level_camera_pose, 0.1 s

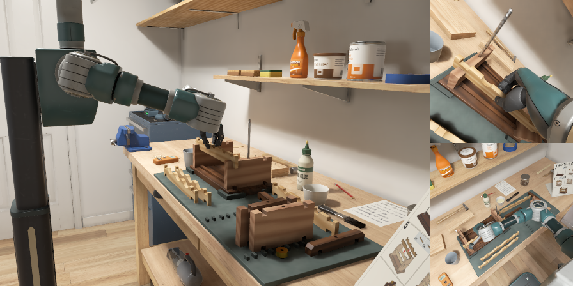R -14 297 1367, 5 100 -2, 84 -3 55, 7, tips 15 35 124, 21 58 125, 4 57 125, -13 54 121, -28 55 110. Base. Camera 448, 0 21 98, 100 -1 0
R497574592505600498584497555007t500500500i500500500m500500500r500500500l500500500 B500500500

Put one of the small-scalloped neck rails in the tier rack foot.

R496575592505600498584497555008t500499499i500501500m500501500r500501500
